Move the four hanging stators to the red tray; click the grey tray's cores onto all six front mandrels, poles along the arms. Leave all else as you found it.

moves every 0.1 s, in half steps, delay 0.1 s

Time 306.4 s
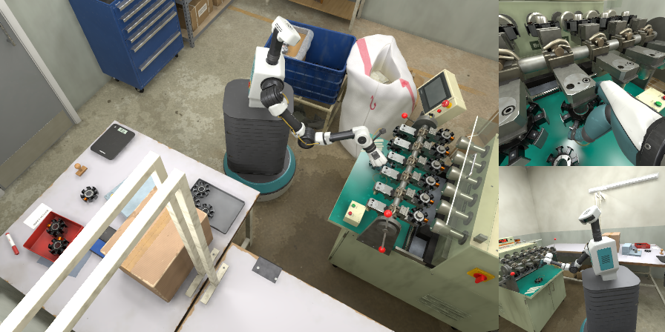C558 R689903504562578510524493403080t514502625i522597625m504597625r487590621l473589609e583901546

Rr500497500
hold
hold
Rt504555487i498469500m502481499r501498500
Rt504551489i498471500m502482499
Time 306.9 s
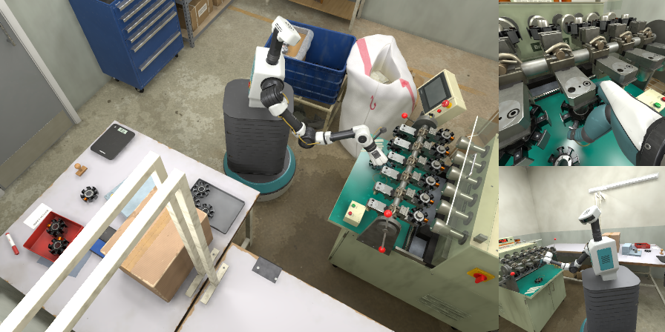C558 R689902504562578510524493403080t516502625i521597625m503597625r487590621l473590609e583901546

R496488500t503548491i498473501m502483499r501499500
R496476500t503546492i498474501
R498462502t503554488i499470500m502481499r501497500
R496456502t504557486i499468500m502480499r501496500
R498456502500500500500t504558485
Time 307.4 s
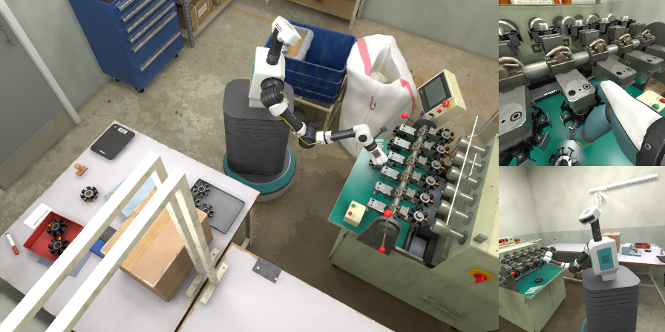C558 R689898504562578510524493403080t516502625i520597625m504597625r487590622l473590609e585899546

R498464500502500504500
R498464500502500506500r500497500
R496458500502500506500
R496456500i500466499m500482498r501493500
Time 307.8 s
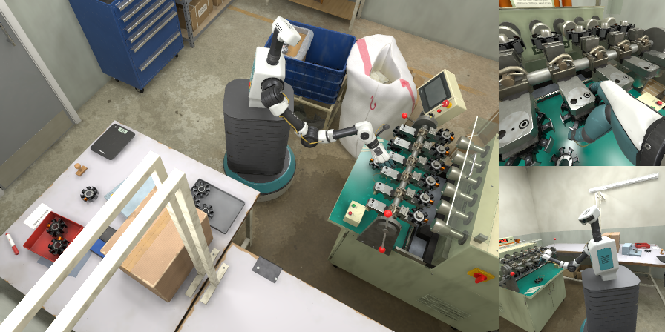C558 R689895504559580511524496403080t513502625i520597625m504597625r487591622l473590609e588896546

Rt507559484i500465499r501492500
hold
hold
R494474501498500494500
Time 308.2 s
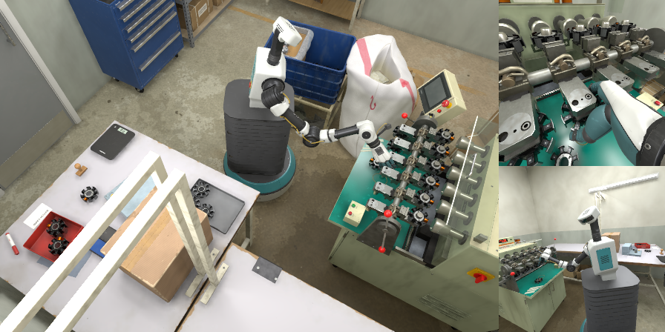C558 R689894504558581512524497403080t511502624i520597625m503598625r486591622l473590609e588896546

R492486501495500492500
R492498501495498492500
R494508501496498494500
hold
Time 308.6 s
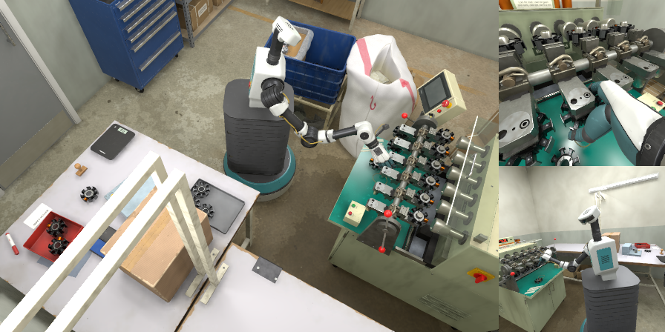C558 R689895504562578511524494403080t515502625i521597625m503597625r487590622l473590609e585898546

R496506500t503558485m501482499r501497500
Rt501554488i499469500m501484499r501500500
Rt500550490i499471500m501485499r501501500
Rt499547492i499472501m501486500r501498500
Rt500554488i499469500m501484499r501494500
Rt500555487i498468500m500483499
Rt500558485i498466499m500482499r500497500
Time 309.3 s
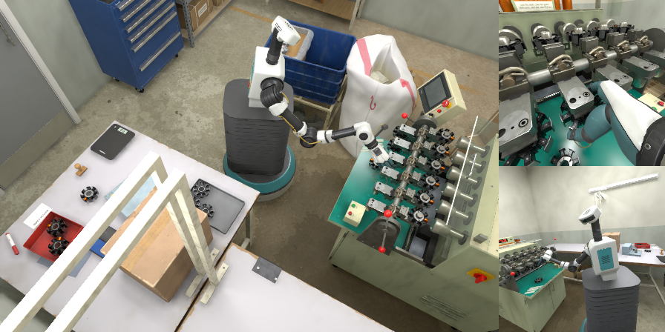C558 R689895504562578511524494403080t515502625i522597625m504597625r487590622l473591609e585898545

Rt500559484r500499500
Rt499532497i499483501m501491500l500501500
R498498502t501500500i501500500m501500500r501500500l500501500
R498496502t500498500i500502500m500502500r500502500l500502499
Rt500496500i500504500m500504500r500504500l500503499
Rt500490499i499505500m500509500r500512500l499512495
Rt500487498i499505500r500514500
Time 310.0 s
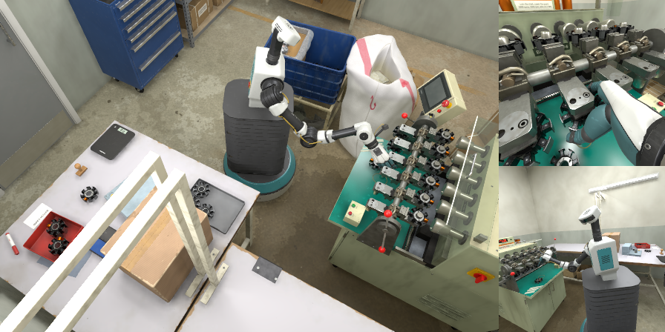C558 R689895503562578510524493403092t516495624i522602624m504602625r487595622l473594607e586898546

Rt500492499i499505500m500503500
Rt500498500i499502500l499505497
Rm500499500
hold
Rt499501500i500499500
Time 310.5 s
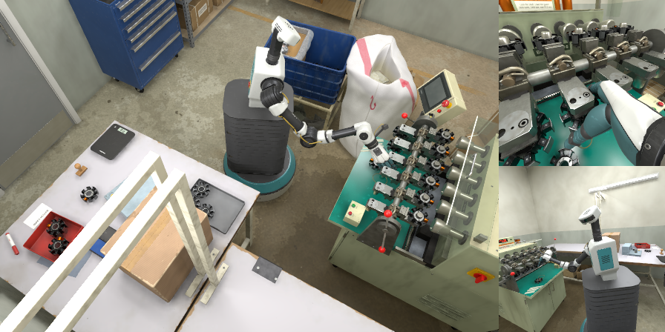C558 R689895503562578510524493403096t516488623i521607624m504605625r487605622l472601604e586898546

hold
R492500501500506498500i500499500
R484508501500514498500
R472516502500518500500
R462520505500520500500
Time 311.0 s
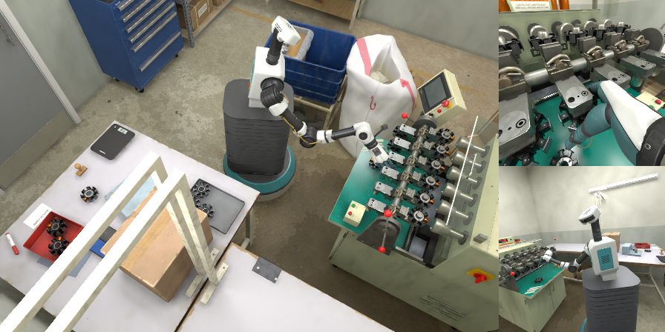C558 R687896503563578506519493402096t515488623i521606624m504605625r487605622l472601604e584900547

R451516510500516500500
R439508517
R430502522500498500500
R428498522500494500500
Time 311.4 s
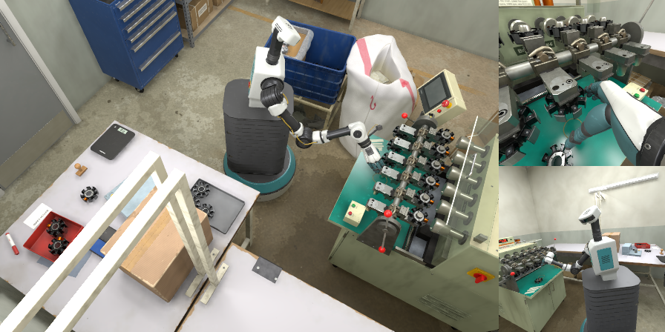C558 R677900505563578501510493401096t515488623i521606624m504605625r487605622l472601604e576907549

R437498519
R453498516500496500500
R471498512
hold
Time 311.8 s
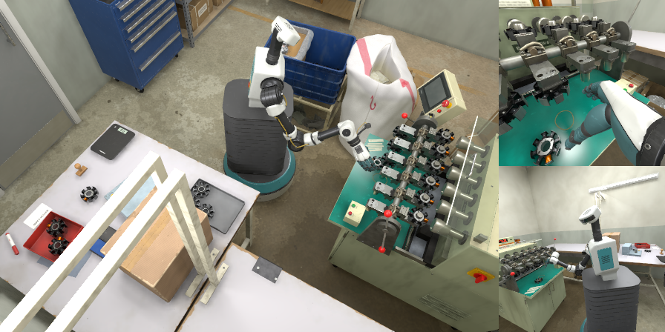C558 R666900508563577503513493401096t515488623i521606624m504605625r487605622l472601604e567912547

hold
hold
hold
Ri500499501
Ri499500500m500493500r500499500
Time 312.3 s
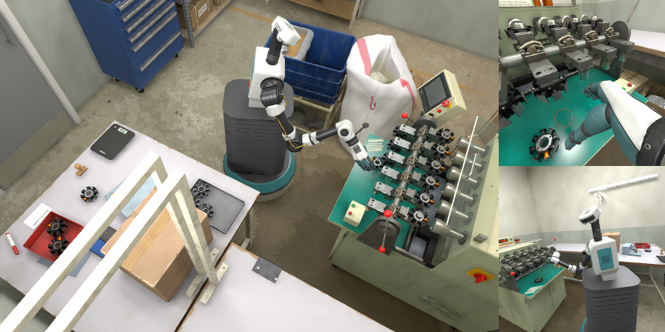C558 R665900509563577503514493401096t515488623i521606624m504605625r487605622l472601604e567912547

Ri497500500m500467494r500480500l500496502
Ri495500500m501445473r501448486l503465504
Ri495502499m502450457r502441461l507441484
Rt501499500m503473461r503459448l506447458
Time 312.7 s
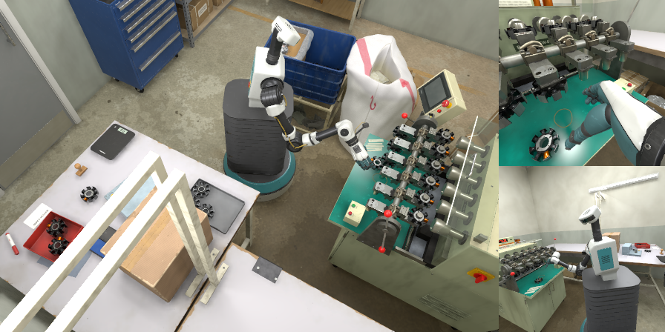C558 R665900509563578503514493401079t515488623i517605624m503559609r488567616l474579610e567912547

Rm502492478r501485460l504474455
Rm500497492r501498482l501496474
Rm500500494l500501490
R498494500t500505502i500495502m500500496r500500498l500501495
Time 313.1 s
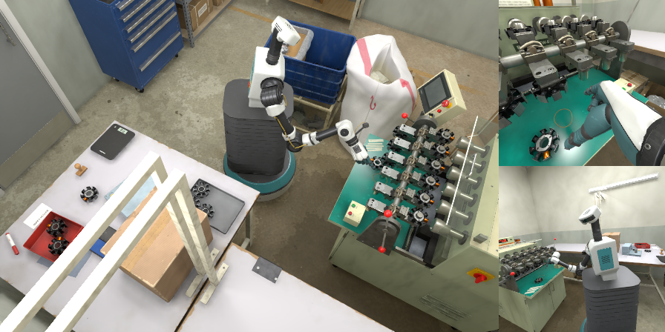C558 R665900509563578503513493401072t515488623i515606624m506543578r490540568l479538564e567912547

R494478497498496504500t500512502i500489502
R489458489499494506500i500489501
R484430477499488508500t500511500i500488500
R477414468497484512500i500490500
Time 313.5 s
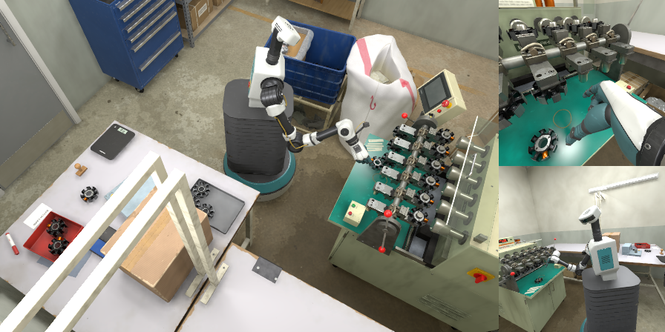C558 R664895507561579505516493402056t515498625i515594626m506543574r490540566l478539560e569909542

R470404456495480516500i500488500
R463410447496476520500t499504498i500489500
R459426439496472522500t499510500i500490500
R457444437496470524500t500512500i500495500
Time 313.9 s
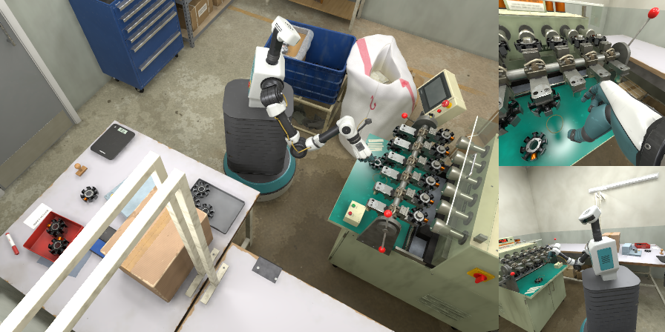C558 R658879498550586511532493405041t515505624i515579626m506543574r490540566l478539560e570896521

R456456435496468526500t500511500i500497500
R457464437496468526500t501511499i501486498m500500499r500501499l500500499
R464472449496474520500t500501500i500499500m499500500r500501500l501500500
R473478464497482514500t501508499i501492499m500500499
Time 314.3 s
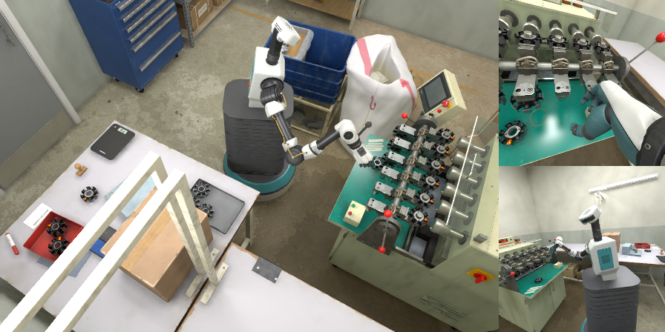C558 R649871485531594517552498414022t515519624i516569625m506543574r490540566l478539559e559880501

R486486481499490508500t500499500i500506500m500500501
R496492494
Ri499506501
hold
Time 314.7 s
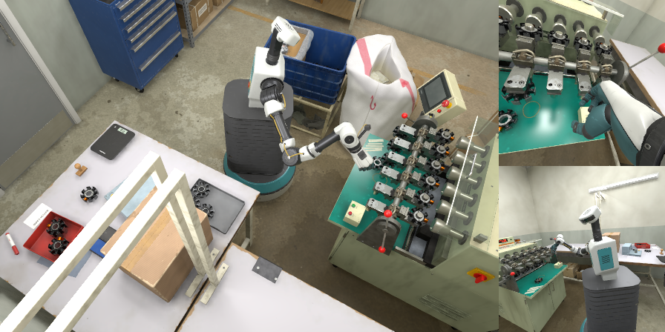C558 R646870481525595518557500418024t515520624i516573625m506543575r490541566l479539560e558876498

hold
B499500498
B497500491
B495500481
B492500470
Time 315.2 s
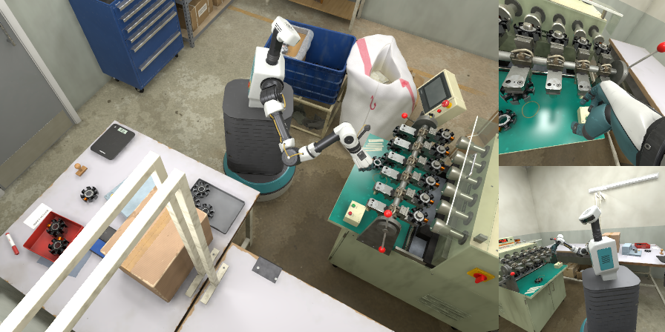C558 R643870479525595517556500417025t515519624i515575626m506543575r490541566l479539560e553876498

B489500461
B486500451
B484501443
B481501435
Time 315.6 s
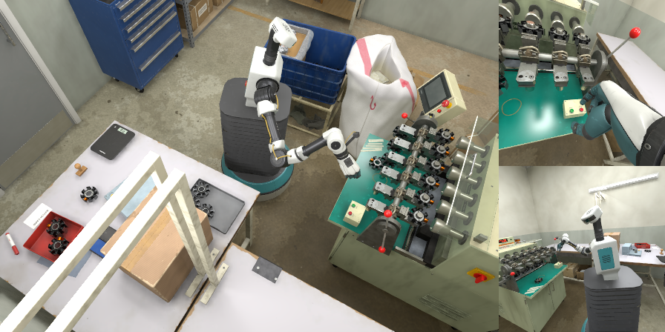C558 R621870465527595514545500411025t515519624i515575626m506543575r490541566l479539560e532876495

B479501429
B478501424
B478502420
B477502417
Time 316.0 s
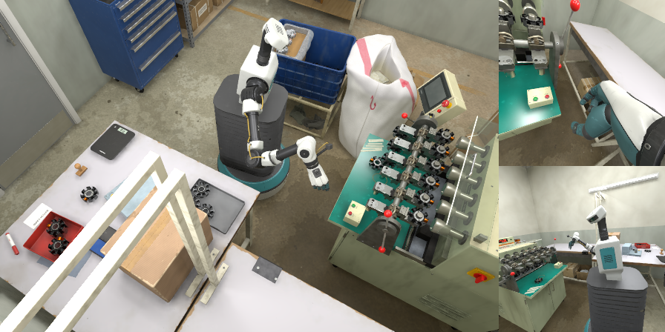C558 R579870449529595508526500403025t515519624i515575626m506543575r490541566l479539560e497876497

B476502416
B476501415
B477501417
B477501418
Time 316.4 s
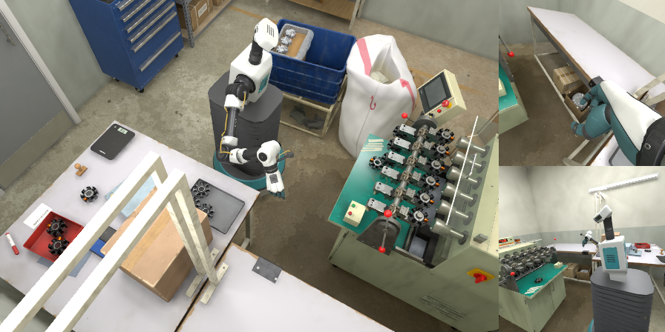C558 R528869442531595501502500400025t515519624i515575626m506543575r490541566l479539560e460876507

B478502423
B480502429
B481501435
B483500441
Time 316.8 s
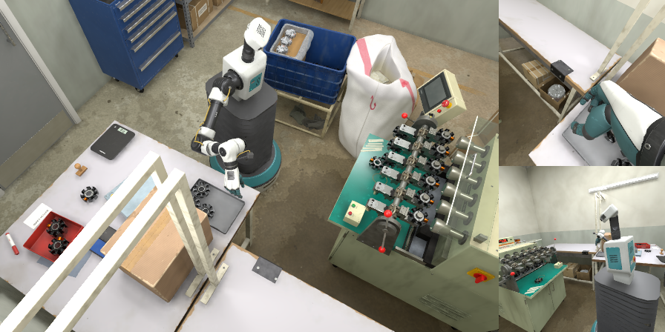C558 R483870446530595494480500402025t515519624i515575626m506543575r490541566l479539560e431876524

B486500449
B489501459
B491501469
B494500479
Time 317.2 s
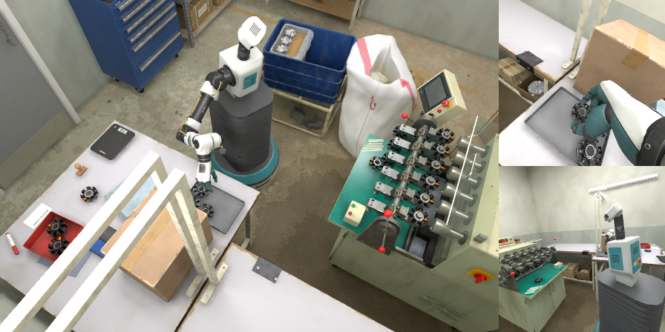C558 R454870453529595490467500406025t515519624i515575626m506543575r490541566l479539560e416876536

B497500489
hold
hold
hold
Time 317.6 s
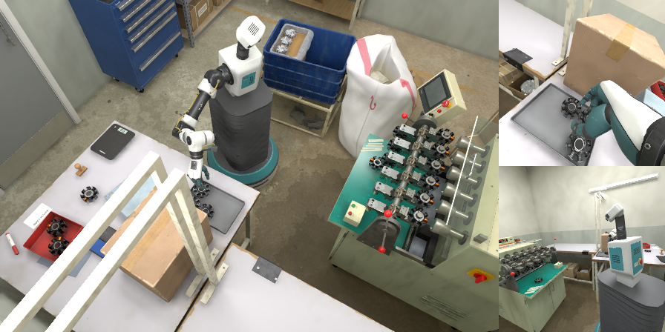C558 R448870455529595489464500407025t515519624i515575626m506543575r490541566l479539560e413876538

hold
hold
hold
hold
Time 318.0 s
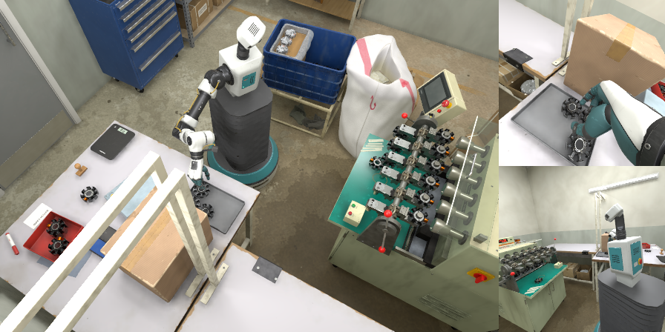C558 R448870455528595489464500407025t515519624i515575626m506543575r490541566l479539560e413876539

R502510496500504500500
R501528488500508500500
R502552476500514500500
R501568468500518500500
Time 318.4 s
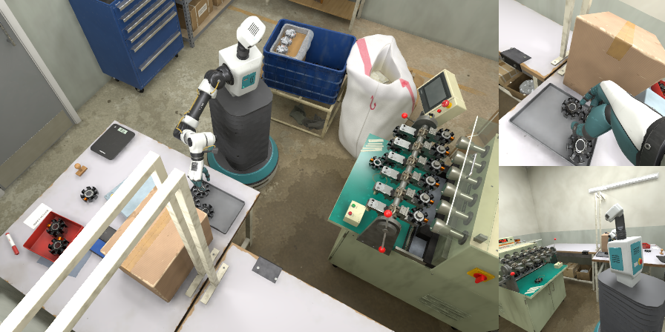C558 R448874454528595488461500408025t515519624i515575626m506543575r490541566l479539560e417880538

R503580462500522500500
R503582462498524500500
R501580466498522500500
R500572474498518500500
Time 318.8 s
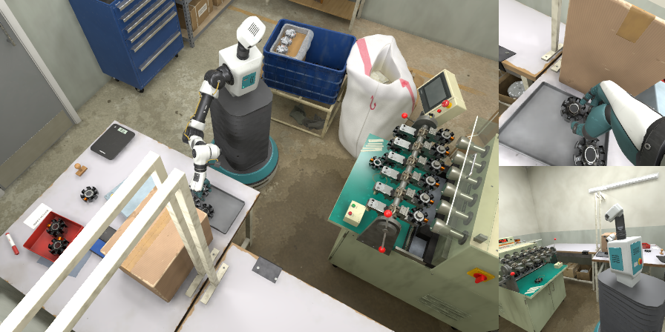C558 R449890445527595484448500415025t515519624i515575626m506543575r490541566l479539560e429890539

R501556484
R502538496
R500520502
hold
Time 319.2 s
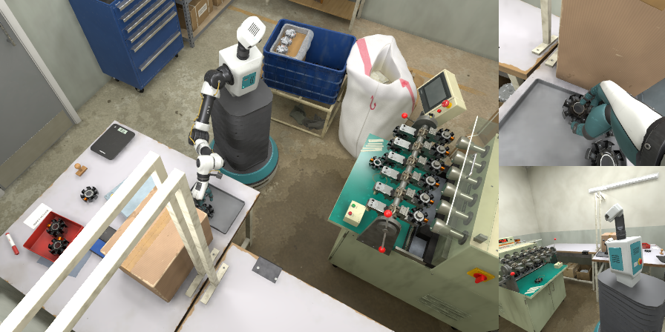C558 R449901442526595482443500418025t515519624i515575626m506543575r490541566l479539560e431893541

hold
hold
hold
R502508502
R502522502502502502500
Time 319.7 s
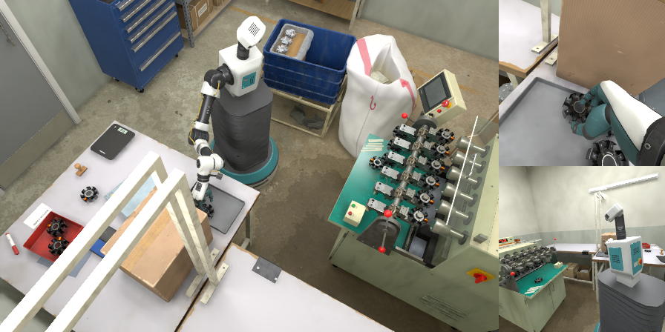C558 R449902442525595482443500418025t515519624i515575626m506543575r490541566l479539560e431893541

R502532502
R502530502500500500500
R500524504
R500518504
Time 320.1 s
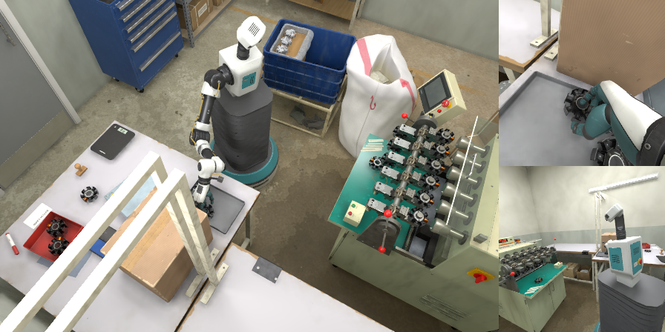C558 R449909442525595483443500418025t515519624i515575626m506543575r490541566l479539560e432896543

R500510502
hold
hold
hold
R500496504t500506500i500492499
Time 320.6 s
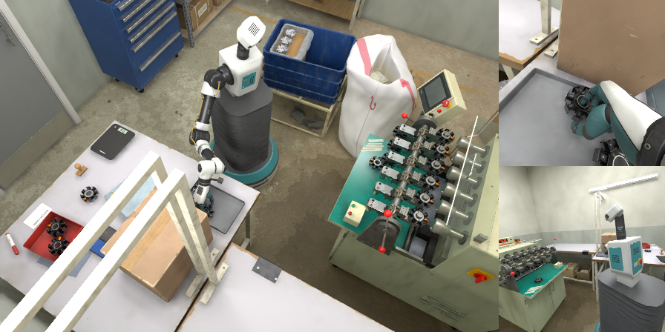C558 R449911442525595483443500418025t515519624i515575626m506543575r490541566l479539560e432896544

Rt500512500i500486499
hold
Rt500509500i500495500
Rt500505499i501495499m500500499r500500499
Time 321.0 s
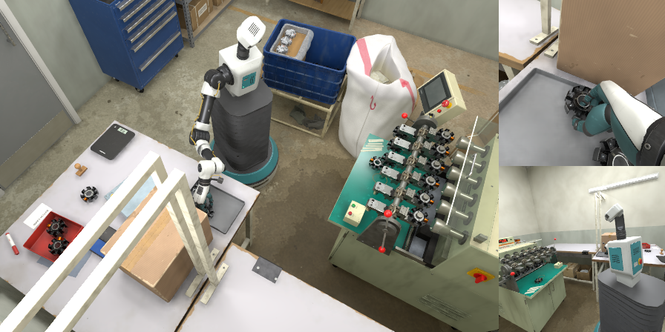C558 R449911442525595482443500418014t515526625i515566626m506543574r490541566l479539560e432896544

Rt501516495i503483494m500500497r500500497l500500498
Rt503527490i505473489l500500497
Rt503529489i505471488m500500497r500500497
Rt503531488i504470487m500500497r500500497l501501497
Rm500500497r500500497
R500492502m500500497r500500497l501501498
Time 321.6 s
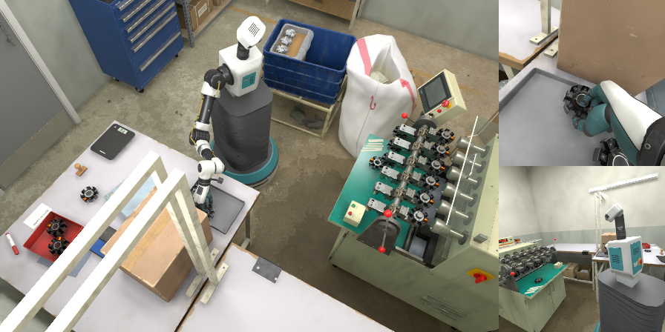C558 R449911442525595483443500418012t514527624i516565625m506543570r490540562l479540556e432896544

R500480502m500500497r500500497l500500498
R500464502
R500450502t505529489m500500497r500501497l500500498
R500442504
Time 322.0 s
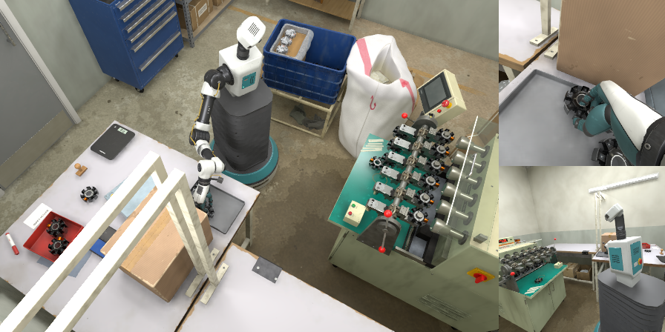C558 R449907442525595483442500418012t514528624i516565625m506543567r490540559l479540553e432895542

R502426504
R506412503m500501498r500501499l500501499
R516402503500502500500
R531400505500504500500
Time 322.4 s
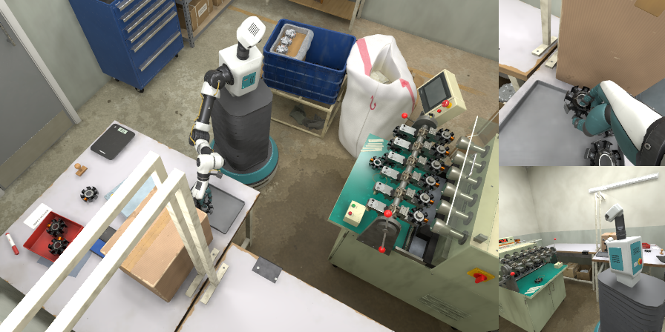C558 R449893442525595483442500418012t516528624i516565625m506544564r490542557l478541552e435890537

R545398506500504500500m500501499r499501499l500501499
R549400506498504502500
R551400506498506502500
R551400506500506500500
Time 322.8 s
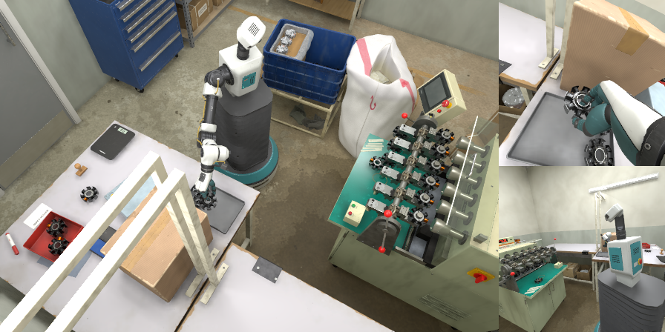C558 R458874443524595482440500420013t516528624i516565625m506545563r490543556l478542551e451882528

R553398506500506500500
R551400506
R551404508500504500500
R547410506500506500500
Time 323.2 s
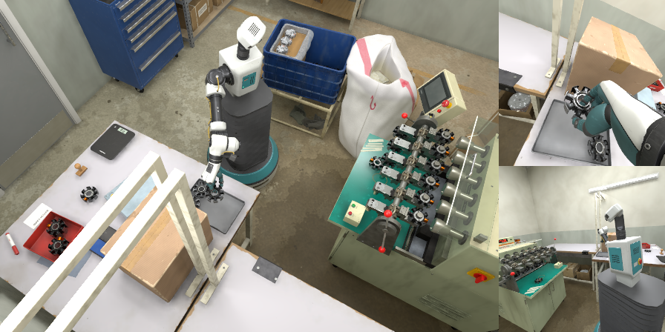C558 R468855443524595481437500422013t516528624i516565625m506545563r489543556l478542551e467868523

R539424507
R527448506
R514472505498502500500
R504486502
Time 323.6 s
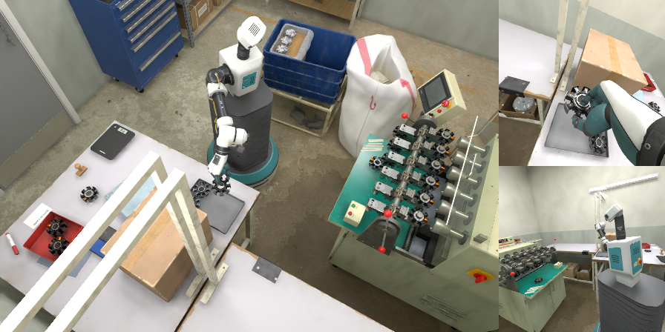C558 R475843444523595481435501424013t516528624i516565625m506545563r489543556l478542551e475859521

hold
R500494504
hold
B501500503
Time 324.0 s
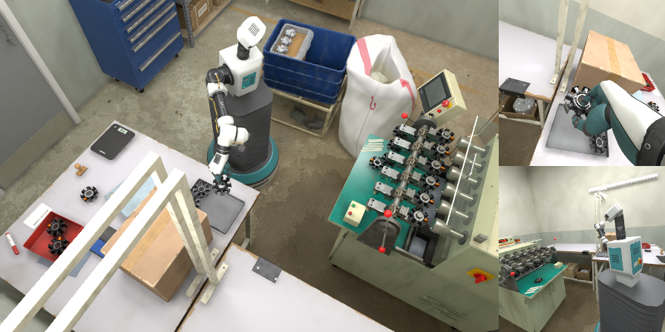C558 R475842444523595480435500424013t516528624i516565625m506545563r489543556l478542551e475859522

B504500510
B508500521
B513499533
B517499544
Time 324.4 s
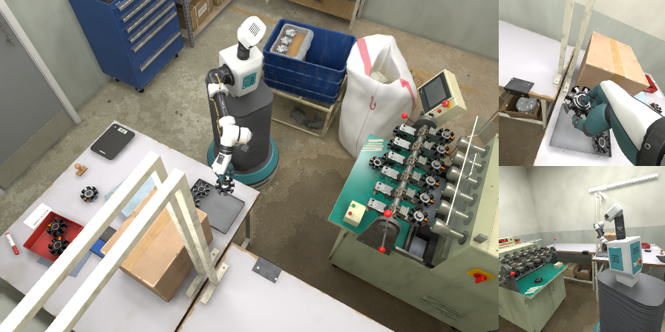C558 R483842442524595481438500422013t516528624i516565625m506545563r489543556l478542551e483859518

B521499555
B524500563
B527500570
B529500576
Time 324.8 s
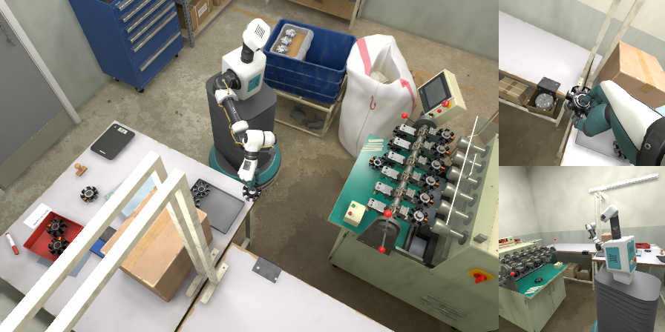C558 R519842435527595485451500413013t516528624i516565625m506545563r489543556l478542551e508859511

Rt505530489r500501500 B531500580
B531500581
B532501583
B531501583
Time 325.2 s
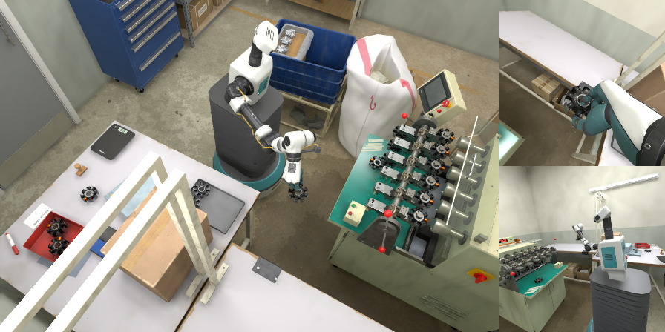C558 R571842437529595492472500404013t518528624i516565625m506545563r490543556l478542551e543859508

B530500579
B528500574
Rt501529489 B527500569
B523500560
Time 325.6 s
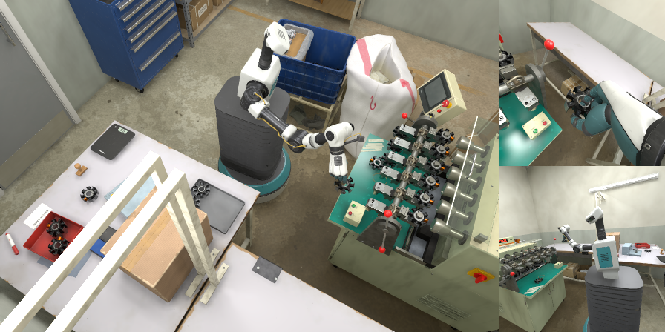C558 R619842450530595499494500400013t519528624i516565625m506545563r490543556l478542551e576859513

B519499551
B515499541
B511500530
Rt500529489 B507500519
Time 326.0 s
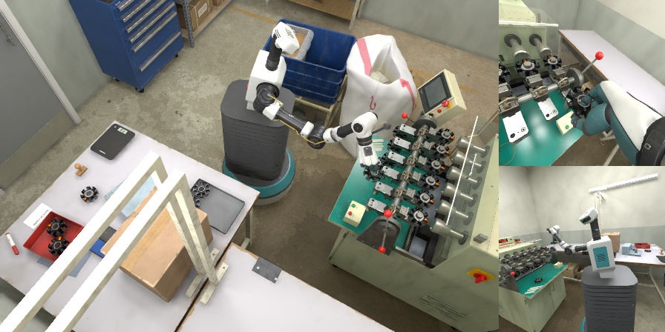C558 R648842463530595503508500400013t519528624i516565625m506545563r490543556l478542551e593859519

hold
hold
hold
hold
